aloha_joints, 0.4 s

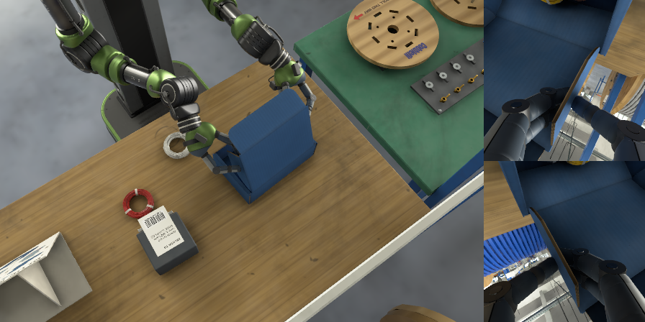R joints -20 3 106 -38 -58 -45, 662 -57 164, 85 42 -31, -31 89 34, 0, tips 0 -15 143, 12 -1 143, -12 5 143. L joints -9 -2 112 -35 -56 -49, 649 158 164, 90 -31 -31, 20 92 -34, 0, tips 0 15 143, 12 2 143, -12 -4 144. Torso joints 615. Base. Camera 1042 -330 1217, -33 24 -91, 59 81 0
[-0.162, -0.040, 1.951, -0.610, -0.985, -0.850, 0.00, 0.000, 0.015, 0.143, 0.012, 0.002, 0.143, -0.012, -0.004, 0.144, -0.346, 0.047, 1.853, -0.664, -1.011, -0.787, 0.00, 0.000, -0.015, 0.143, 0.012, -0.001, 0.143, -0.012, 0.005, 0.143, 0.615, 0.000, 0.000, 0.000]

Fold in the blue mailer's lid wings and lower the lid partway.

[-0.196, -0.188, 1.762, -1.320, -0.567, -0.030, 0.00, 0.000, 0.003, 0.139, 0.012, 0.014, 0.136, -0.012, -0.001, 0.143, -0.384, -0.099, 1.679, -1.341, -0.631, -0.008, 0.00, 0.000, -0.002, 0.138, 0.012, -0.013, 0.137, -0.012, 0.000, 0.141, 0.615, 0.000, 0.000, 0.000]
